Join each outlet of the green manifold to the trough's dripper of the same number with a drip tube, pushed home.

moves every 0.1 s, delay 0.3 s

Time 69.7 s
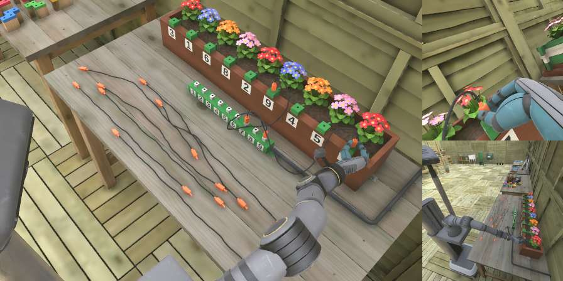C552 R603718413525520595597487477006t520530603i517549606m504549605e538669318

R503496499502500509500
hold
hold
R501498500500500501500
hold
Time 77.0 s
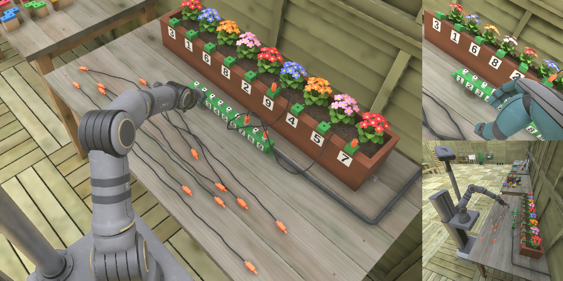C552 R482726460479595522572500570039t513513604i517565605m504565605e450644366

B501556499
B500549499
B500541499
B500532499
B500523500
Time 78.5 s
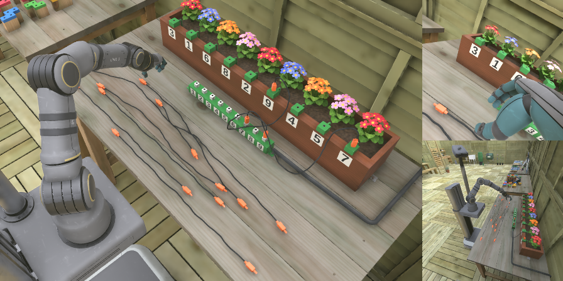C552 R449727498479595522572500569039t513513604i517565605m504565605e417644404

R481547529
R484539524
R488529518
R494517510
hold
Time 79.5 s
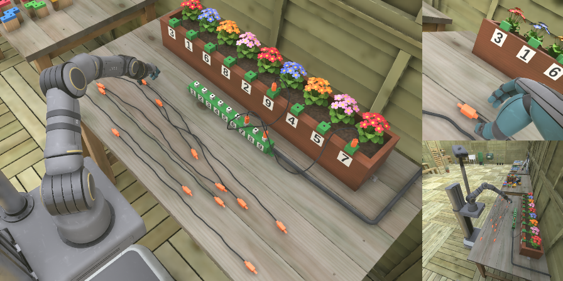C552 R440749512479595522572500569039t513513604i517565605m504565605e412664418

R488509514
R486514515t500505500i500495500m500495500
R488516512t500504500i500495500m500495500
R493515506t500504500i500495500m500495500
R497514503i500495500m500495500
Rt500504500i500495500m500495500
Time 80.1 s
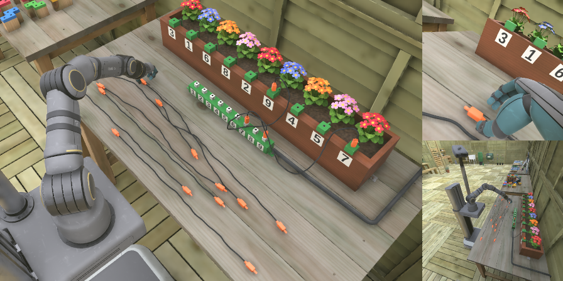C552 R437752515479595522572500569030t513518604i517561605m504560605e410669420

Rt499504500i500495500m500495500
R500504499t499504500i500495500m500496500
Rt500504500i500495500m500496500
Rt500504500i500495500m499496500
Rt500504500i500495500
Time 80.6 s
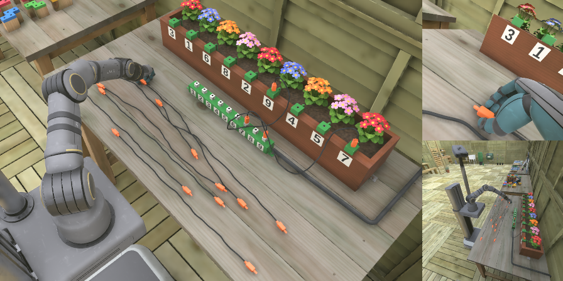C552 R435756517479595523572499569020t513522604i517554605m504554605e409673421

Rt500499500i500499500m500497501
R500503498m500497501
R500502498t501507498i500495498m501500500
R500495498498498500500t501514496i500491497m500499499
R501486498497496499500t502519494i500488496m500498499
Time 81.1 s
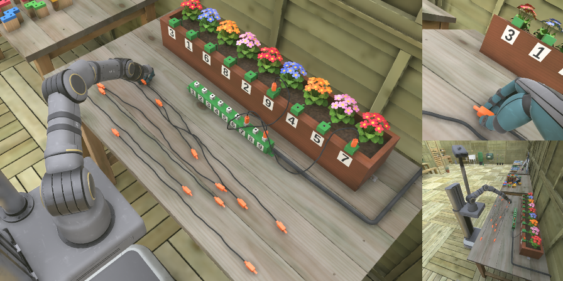C552 R435756517479595523572499569011t513526605i517549606m503550605e409674421

R506473495494491496500m500496498
R513464489492486493500t502511497i499491497m500497499
R521463482490482491500
R527467476490480490500
R531474472491479488500
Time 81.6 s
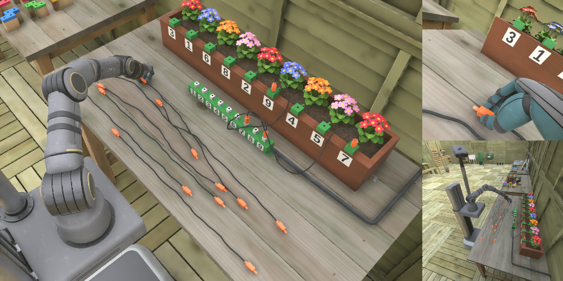C552 R436753517480596519569500572009t512528604i519548606m504550605e410671421

R534480469493479487500
R535485467494480486500
R536488466496480485500
R536490466497481484500
R536491465498481483500
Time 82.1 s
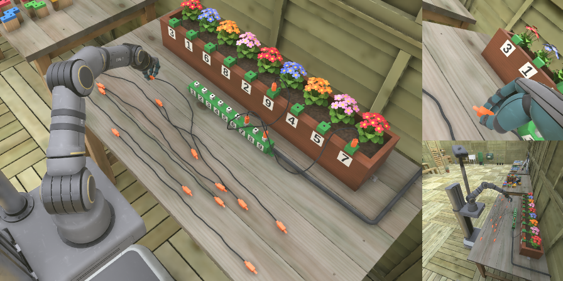C552 R445742509490599505551501586009t512527604i518548606m504550605e419658415

R536492465499482482500
R536493464499482482500
R536493464500483481500
R536493464501484481500
R536493464501485480500
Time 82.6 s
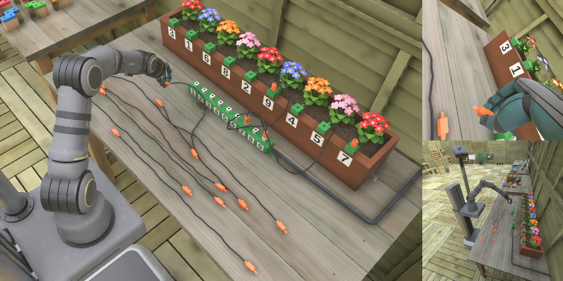C552 R460737495512599500526497597009t512527604i518548606m504550605e428648407

R536493464502486479500
R536493464502487479500
R536494464503487479500
R537495464503488478500
R537495465503488478500
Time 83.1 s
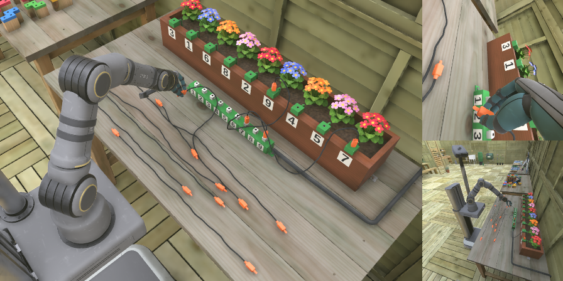C552 R477734480540592508500492600009t512527604i518548606m504550605e436641397

R539496469503489477500
R542497474503490477500
R545499484503491477500
R546502494503492476500
R542505510503492476500
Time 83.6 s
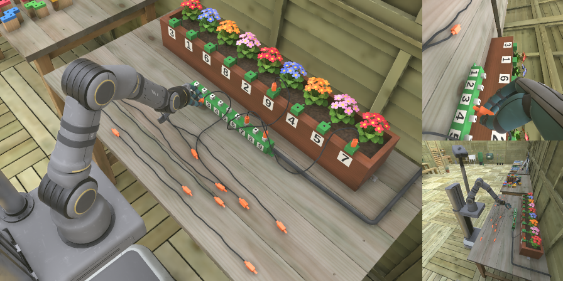C552 R491732468561577519482490598009t512527604i518548606m504550605e440638390

R535507521503493476500
R525508524502494477500t503512496m500496498
R516507521502495479500t503513496i499490496
R508504514502497485500t503515495i499488495m500495497
R504502506501498491500t502511497i499491497m500497499
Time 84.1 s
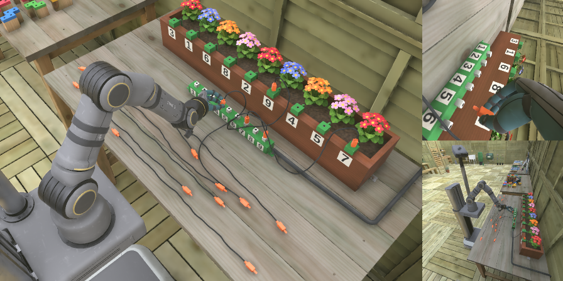C552 R510732467580550532466495594009t513527604i518548606m504550605e447645396

hold
hold
hold
hold
hold
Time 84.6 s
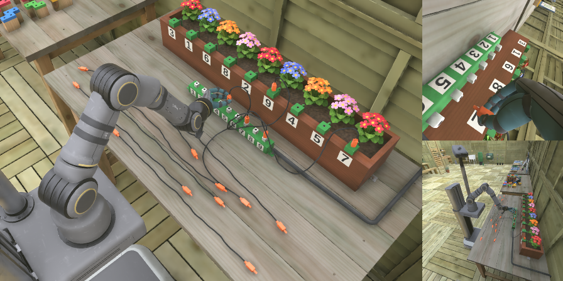C552 R514733472587534536462500592009t513527604i518548606m504549604e448652402

hold
hold
hold
R501508501501500499500
R502516501502500499500
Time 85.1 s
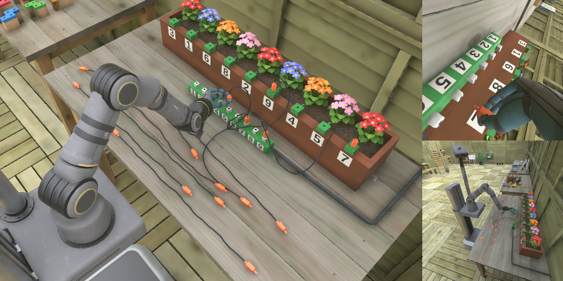C552 R514733473587533536461500592009t513527605i518548606m504549605e448652402

R502519501
R501517500
R500513499502500500500
R500511499503500501500
R501508499
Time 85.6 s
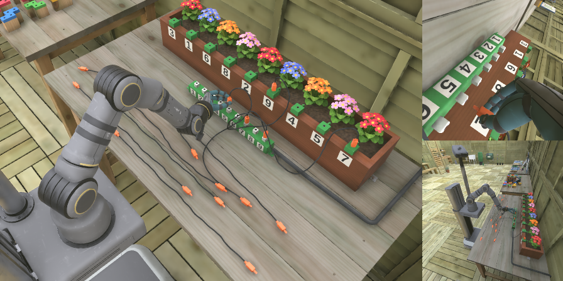C552 R514736473587532537461500592009t513527605i518548606m504549605e450655404

hold
Rt502512496i500490496m500497498
Rt502514496
Rt503515495i499488495m500496498
Rt503516495
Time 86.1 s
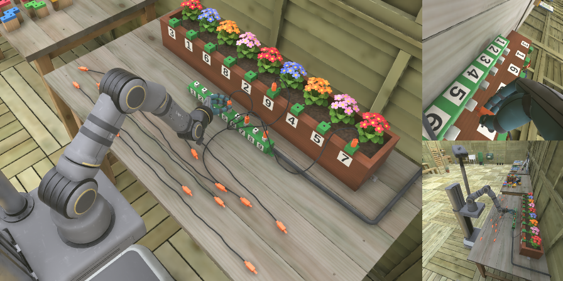C552 R515741473587531538461497592009t513527604i517548606m504549605e451658406

R501502499500500500500t504519493i499486494m500494498
R501504499503500501500t505528487i499480490m500491496
R501507498505500503500t505529487
R502511497506500503500t506530486i497479489m501490495
R503512497505500503500
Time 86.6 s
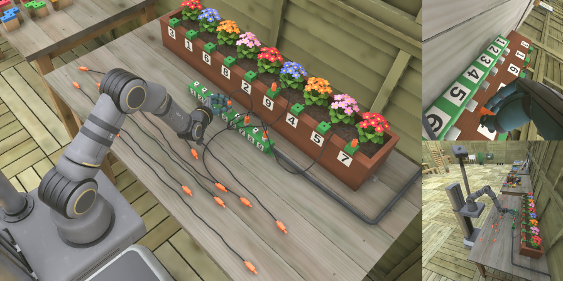C552 R514741473587531538461496592008t512527604i518547606m503549604e451658406

R503514497504500502500
R504515496
R504513495501500502500
R505514494
R505513493500501502500t507529486i498479490m500491496
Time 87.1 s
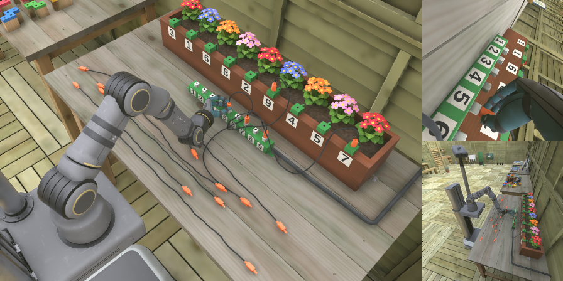C552 R515743473586530541461488591007t511528604i518547605m504549604e454662407

R505511494
R503504497497501501500
R501497501494501499500
R500494502491501498500
R500494503490500497500
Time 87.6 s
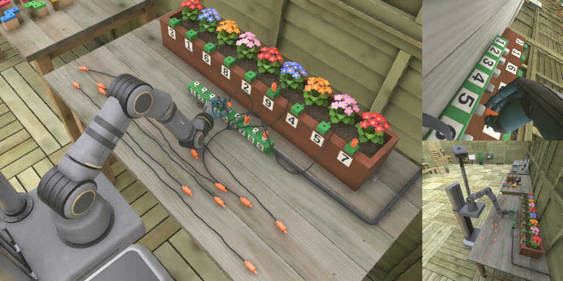C552 R515745472586530542461485591006t505531603i517549606m503552605e455664407

R500494502492500497500
hold
hold
Rt506528487m501491496
hold
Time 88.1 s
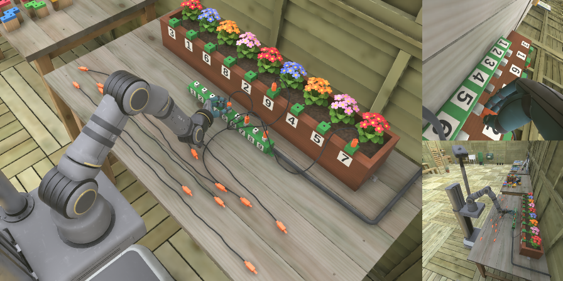C552 R515744473587532539461494592007t508530603i518549606m503551605e452660407

hold
Rt502515494i499488495m500495498
Rt500501500i500501500m499500500
Rt500499500m499501500
Rt499499500i500502500m500502500
Rt499499499i500502500m500503500
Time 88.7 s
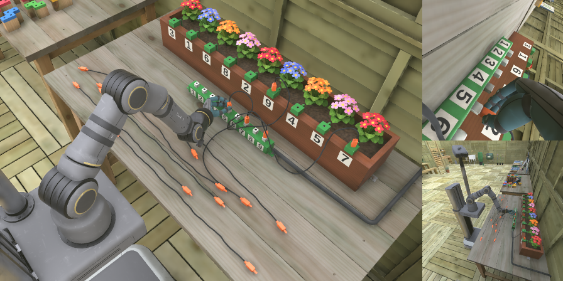C552 R515743473587532538461497592007t509529604i518548606m504550605e452660407

Rt499499499i500503500m500503500
Rt501493499i500510499m500508500
Rt502486500i500514499m500513500
Rt503488501
Rt502493501m500506500
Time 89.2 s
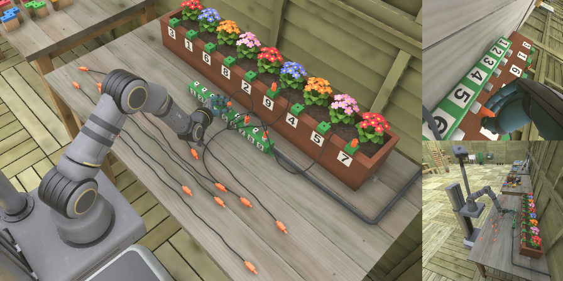C552 R515742473587531538461497592013t510526604i518551606m503553605e452659406

Ri500502500
hold
hold
hold
R499500499
hold
